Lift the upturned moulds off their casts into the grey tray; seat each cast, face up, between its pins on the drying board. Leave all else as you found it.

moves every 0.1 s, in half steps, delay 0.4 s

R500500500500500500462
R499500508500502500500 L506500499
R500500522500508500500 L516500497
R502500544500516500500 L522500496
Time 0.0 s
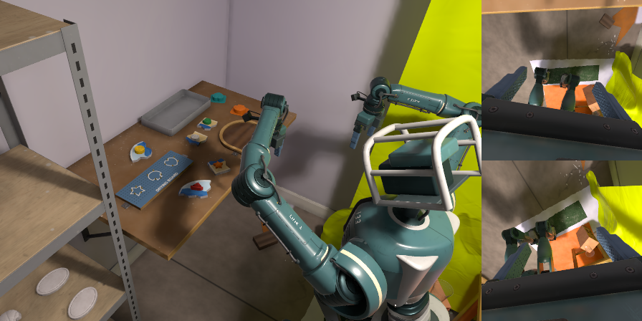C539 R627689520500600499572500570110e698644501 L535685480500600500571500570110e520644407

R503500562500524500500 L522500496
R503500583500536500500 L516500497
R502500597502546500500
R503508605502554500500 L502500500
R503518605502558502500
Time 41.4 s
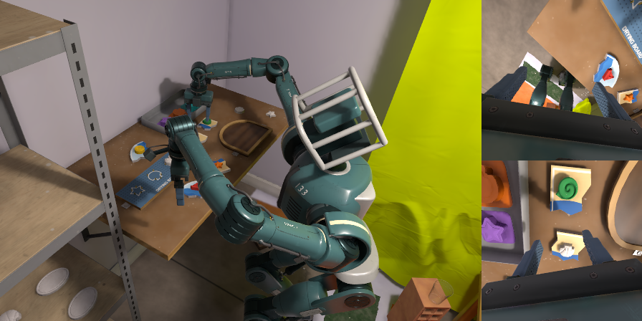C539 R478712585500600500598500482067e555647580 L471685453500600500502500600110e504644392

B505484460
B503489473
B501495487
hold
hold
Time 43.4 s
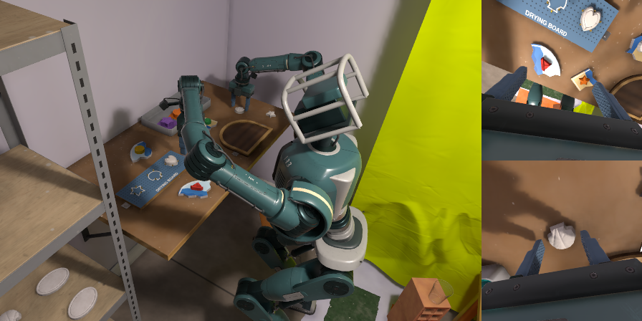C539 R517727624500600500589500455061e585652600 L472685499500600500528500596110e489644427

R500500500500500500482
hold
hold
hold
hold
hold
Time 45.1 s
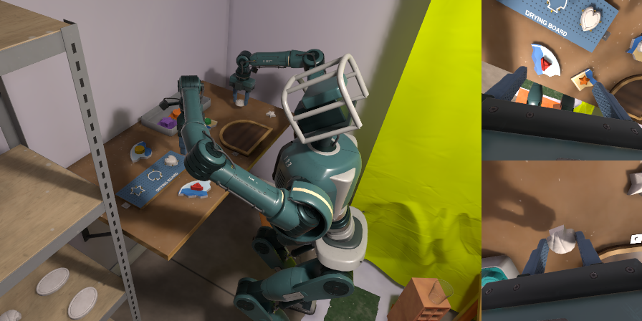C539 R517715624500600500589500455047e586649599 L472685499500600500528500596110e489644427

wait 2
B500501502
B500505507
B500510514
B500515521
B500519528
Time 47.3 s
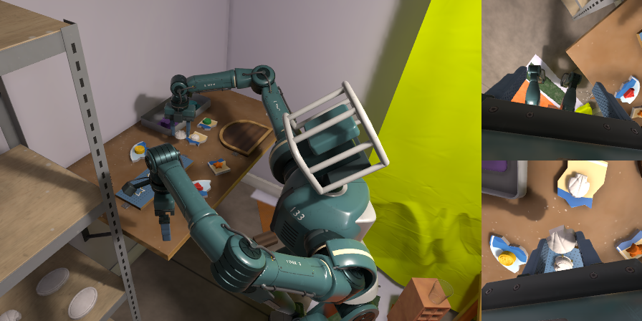C539 R452711532500600500600500500047e526647540 L468685400500600500482500598110e516644344

B500515522
B500510515
B500505508
hold
hold
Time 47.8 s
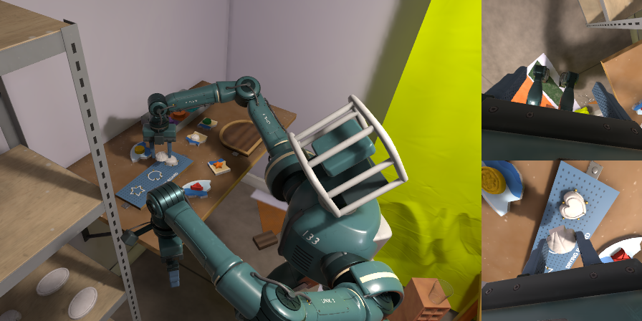C539 R443711503500600500599500512047e515647521 L475685375500600500470500595110e529644325

hold
hold
R500500500500502500500
R500500498500516500500
R497502494500532500500
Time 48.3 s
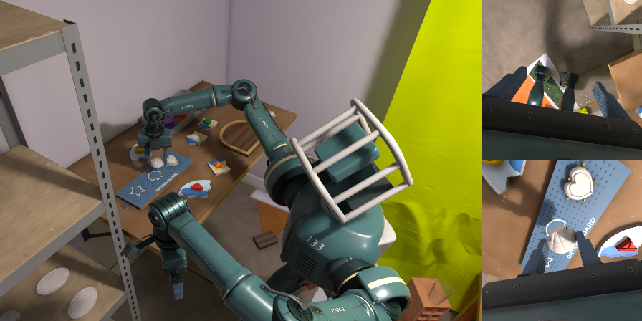C539 R442711501500600500599500514047e514647519 L476685373500600500469500595110e531644323

R497502492500550500500
R497506492500564500500
R497506494498570500500
R497508496498572500500
R497506496500572500500
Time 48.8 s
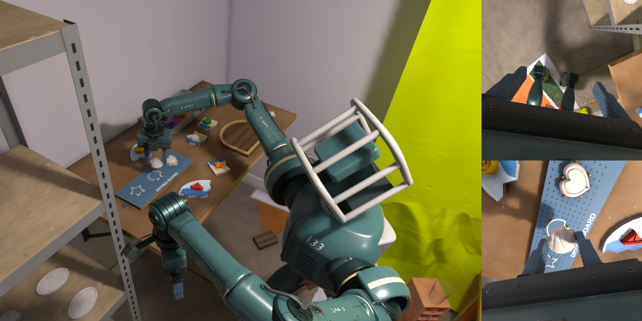C539 R441712500500600500600500492047e513646517 L476685372500600500469500595110e531644323

R499506496500574500500
R498506498500572500500
R498508498500572500500
R498508498500572500500
R500508498500572500500
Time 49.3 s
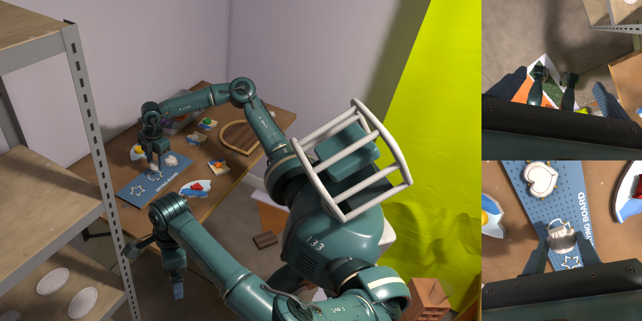C539 R441713498500600500574500432047e512642514 L476685372500600500469500595110e531644323

R500508500500572500500
R500508500500574500500
R500508500500572500500e499494492
R500508498498574500500e500500498
R500510498498572502500e497498496
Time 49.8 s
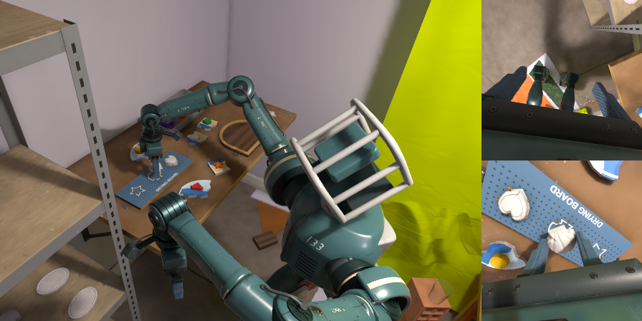C539 R440716498500600500516500401047e511639509 L476685372500600500469500595110e531644323

R500510500500568500500e498502500
R500508500500554500500e498504502
R500506500500540500500
R500502500500520500500
hold
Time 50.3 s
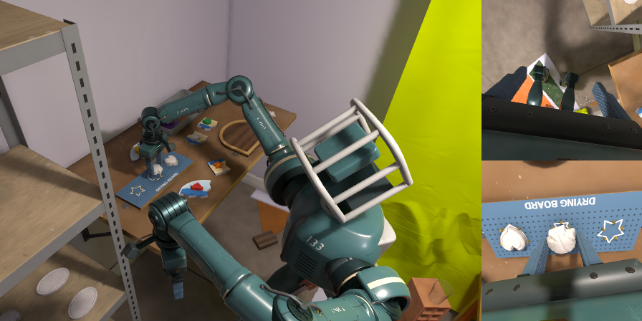C539 R440718498500600500448500414047e510638508 L476685372500600500469500595110e531644323

hold
R502502500500500500500
hold
R498502500500502500500
R494508503500502498500
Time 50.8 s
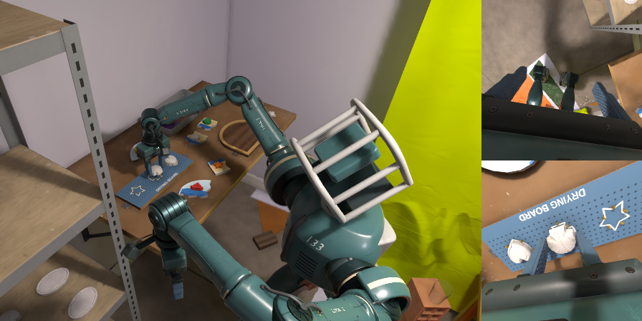C539 R440719498500600500438500422047e510638507 L476685372500600500469500595110e531644323

R494512503500502498500
R496514503
R498514500
R498514500
R500516500
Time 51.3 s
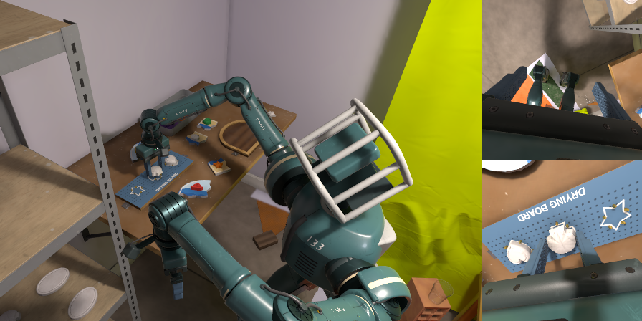C539 R440721498501600500437501423047e509639507 L476685372500600500469500595110e531644323

R500514500
R500512500
hold
hold
hold
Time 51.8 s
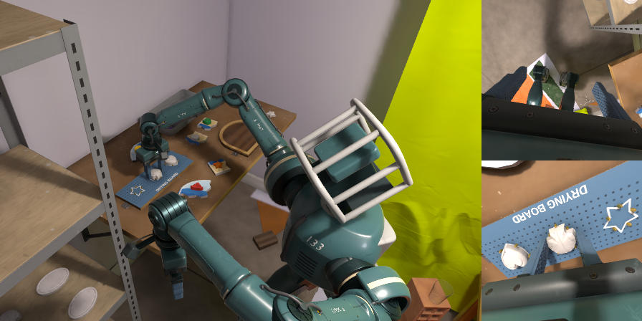C539 R439724498501600500437501423047e508640507 L476685372500600500469500595110e531644323

R500504500498502500511
hold
hold
hold
R500490500
R500476500
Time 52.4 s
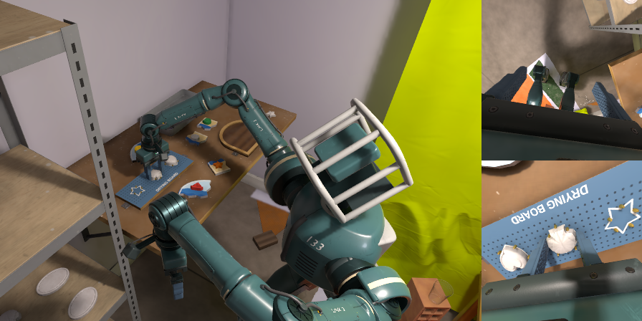C539 R439725498501600500436500423055e507640507 L476685372500600500469500595110e531644323

R500460500500508500500
R500448500500524500500e514486501
R498450498502532500509e513492504
R495462497500530502500
R495478497500520500500
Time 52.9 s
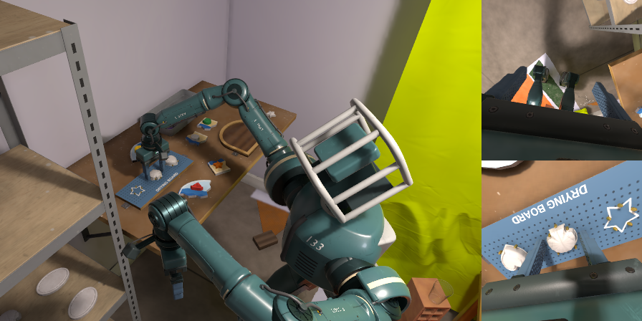C539 R439721498501600499434500425058e509639507 L476685372500600500469500595110e531644323

R495490497500510500500
hold
hold
hold
hold
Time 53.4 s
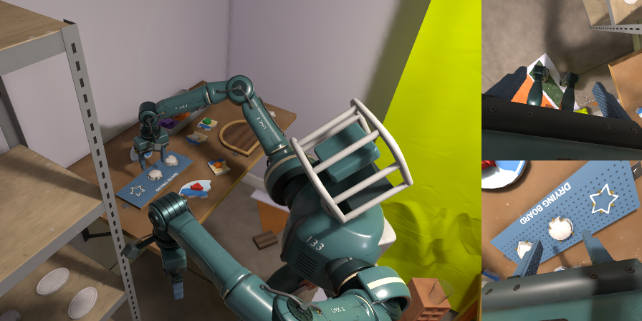C539 R438712498500600500420500440067e510637507 L476685372500600500469500595110e531644323

hold
B500499497
B500496490
R500500502 B500492479
B499488467
B499484456
B499480447
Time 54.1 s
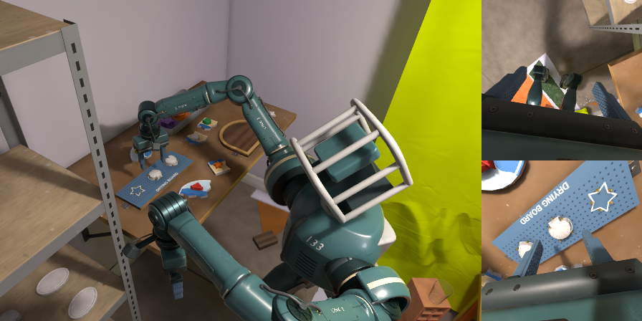C539 R439712500500600500419500441067e511637508 L475685374500600500470500595110e530644324

B498477439
B498475432
B497473426
B497472422
B497471420
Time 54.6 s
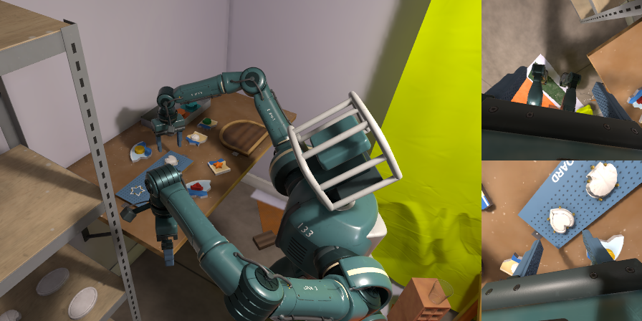C539 R454712532500600500410500456067e526637528 L468685402500600500486500599110e514644343

B498470420
B498470421
B497472424
B497474429
B498477435
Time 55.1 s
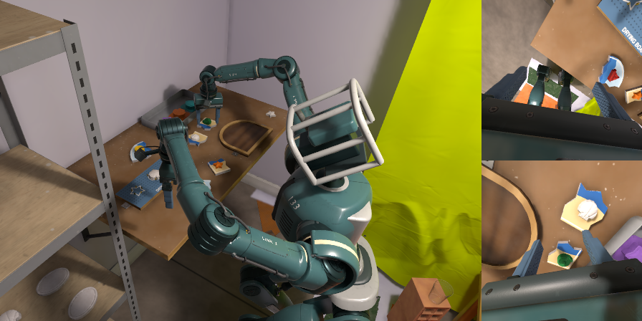C539 R491712579500600500401500483067e559637554 L468685450500600500515500599110e495644381

B499479441
B499482450
B499485461
B499489471
B500494482
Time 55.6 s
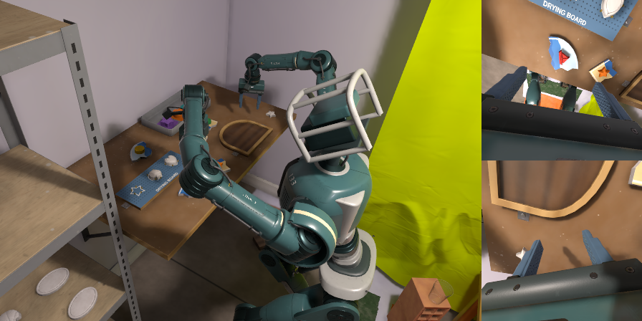C539 R537712612500600500401500510067e594637569 L480685495500600500541500591110e487644418

hold
hold
hold
hold
hold
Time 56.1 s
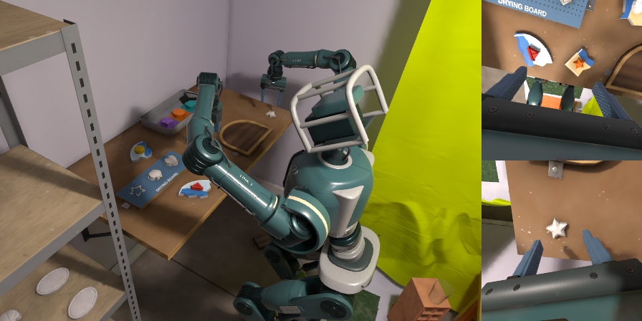C539 R552712619500600500402500518067e607637573 L486685506500600500548500588110e487644432

hold
R500502500
R502512498
R506526497500500500494
R511542494500502500500
R513554494
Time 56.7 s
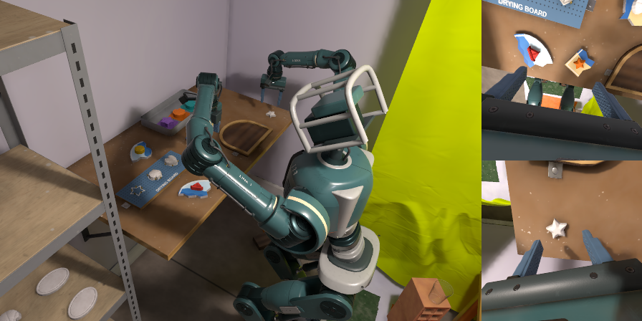C539 R551712619500600500402500518067e607637572 L485685506500600500548500588110e487644432

R509554492
R505546495
R504534497
R502522500
R500512500
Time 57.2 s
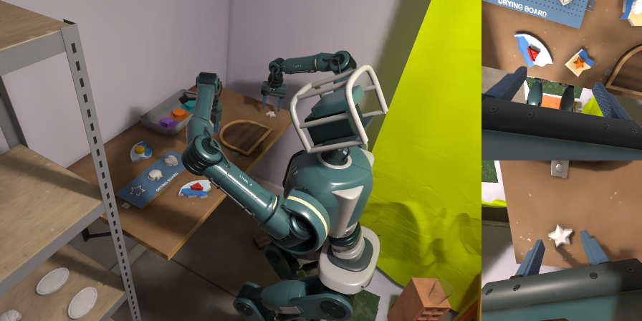C539 R554724617500600500402500519061e608639574 L485685506500600500548500588110e487644432

hold
hold
R500498500500500500483
hold
hold
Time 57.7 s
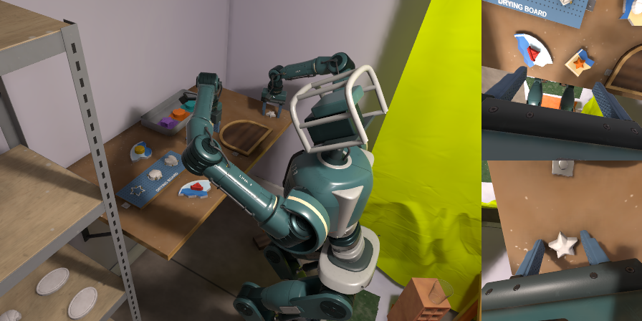C539 R554729617500600500402500519061e607641575 L485685506500600500548500588110e487644432

hold
hold
R500490500
R500476500
R500460500
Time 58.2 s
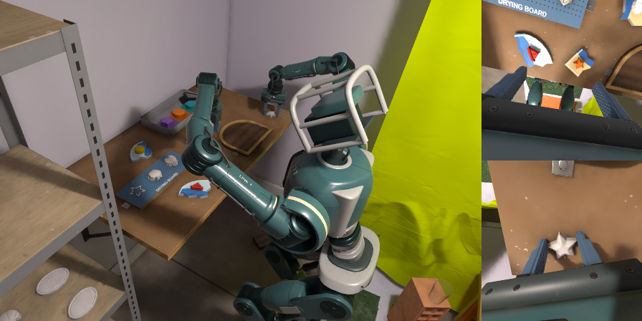C539 R554728617500600500402500519048e607641575 L485685506500600500548500588110e487644432

R500450500
R500444500
R500446500
R500460500
R500472500
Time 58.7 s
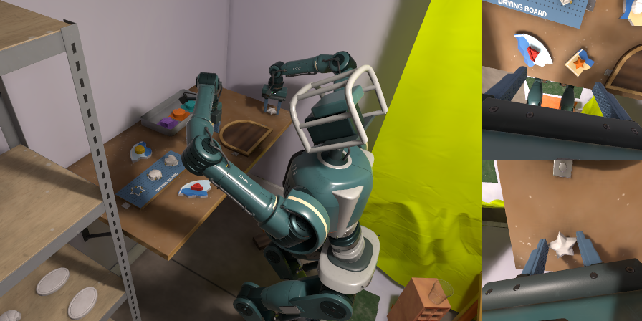C539 R554721617500600500402500519048e609638574 L485685506500600500548500588110e487644432

hold
R500496500
hold
hold
B500501503
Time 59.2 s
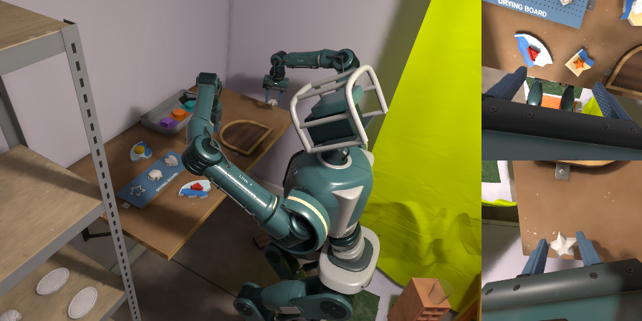C539 R554712617500600500402500519048e610636571 L485685506500600500548500588110e487644432

B500505510
B501510521
B502515533
B502520544
B502524553
B502528560
B502531567
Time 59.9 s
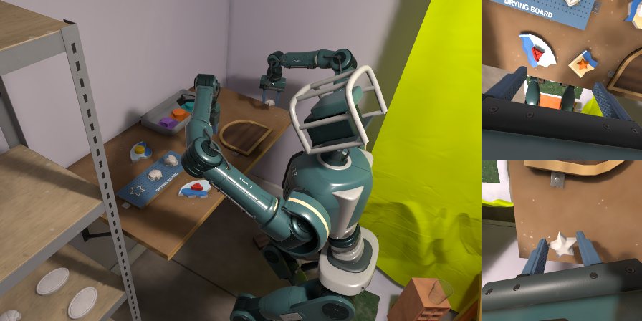C539 R543712612500600500401500513048e601636569 L481685497500600500543500590110e486644423

B501534574
B501536578
B502537581
B502537582
B502536580
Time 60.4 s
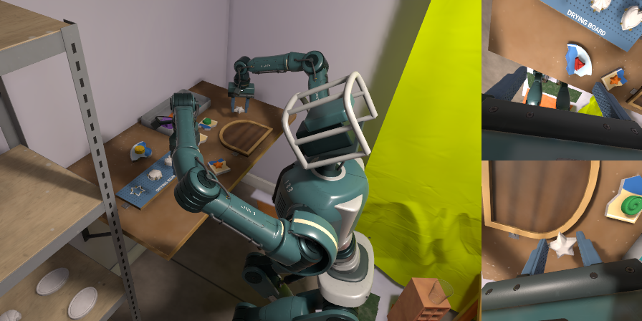C539 R506712588500600500400500493048e567636556 L468685463500600500524500597110e489644387

B501535576
B501533572
B501530567
B502527560
B502523551
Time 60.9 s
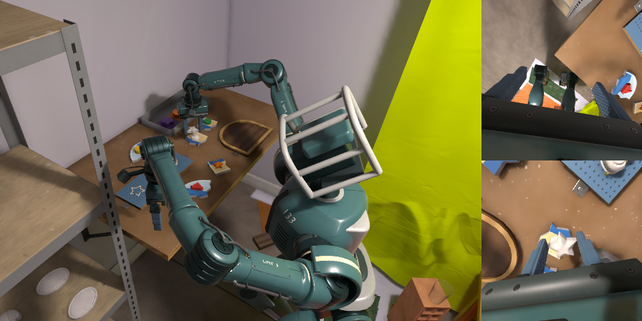C539 R461712541501600500407501464048e529636528 L461685410500600500495500600110e504644344

B502519542
B501514531
B501509520
hold
hold
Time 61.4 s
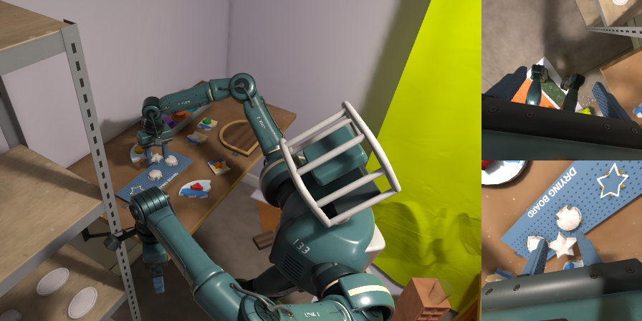C539 R438712497500600500417501444048e509636502 L468685370500600500472500596110e522644317

hold
hold
hold
hold
hold
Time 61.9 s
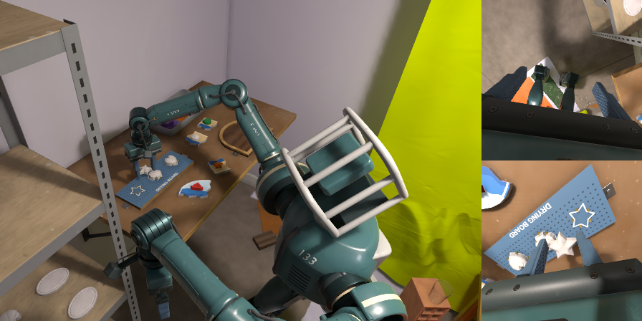C539 R434712487500600500420500440048e506636498 L470685362500600500468500595110e526644313

R494500489500504500500e494506501
R489502476500508500500e488512500
R483506461500514500500e478512490
R477510453500520500500e471512485
R477520453500522500500e468512481
R480532459498522500500e470516483
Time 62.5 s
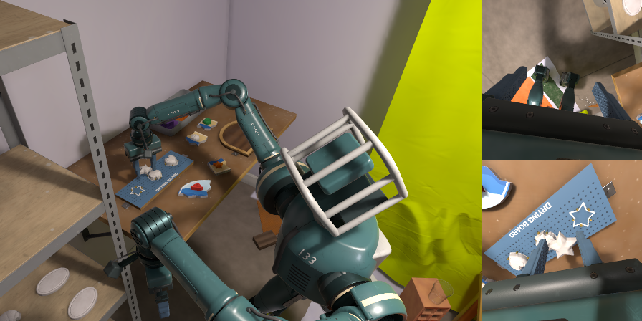C539 R434712486500600500419500442048e504637498 L470685362500600500468500595110e526644313

R487532474498516502500e480518493
R494526489498510502500e490514502
Re495510505
R500506500
hold
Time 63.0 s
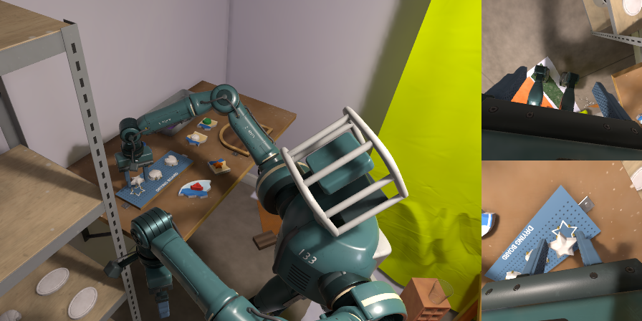C539 R428717475500600500410500457048e497641494 L470685362500600500468500595110e526644313

hold
R501504504502502498500
R502508510
R501510508500502498500
R501510504
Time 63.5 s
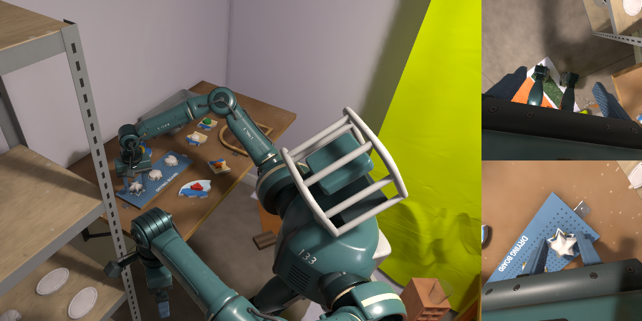C539 R428720474500600500408499460048e497642494 L470685362500600500468500595110e526644313

R500512502
R500514502
R500516500
R500514500
R500508500
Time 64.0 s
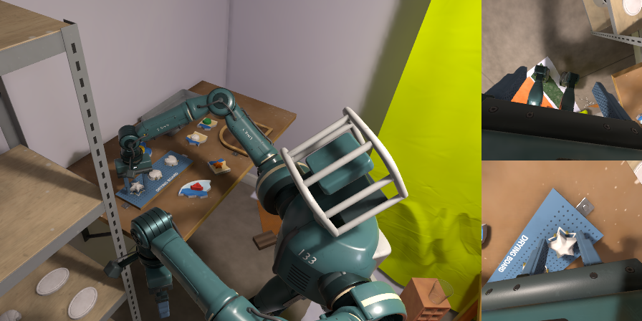C539 R428722476501600500408501461048e496643494 L470685362500600500468500595110e526644313

hold
hold
R500500500500500500510
hold
hold
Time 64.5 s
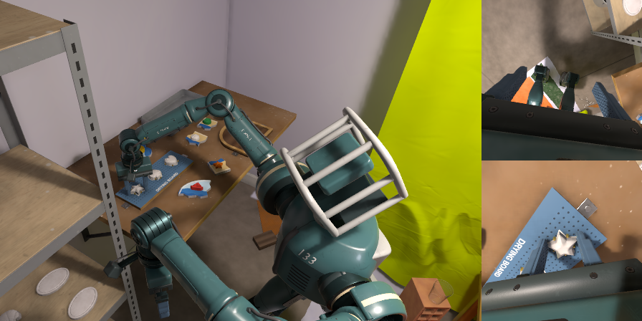C539 R428725476501600500408501461048e495644494 L470685362500600500468500595110e526644313

hold
R500498500
R500486500
R500472500
R502452500
R508436499500500500540
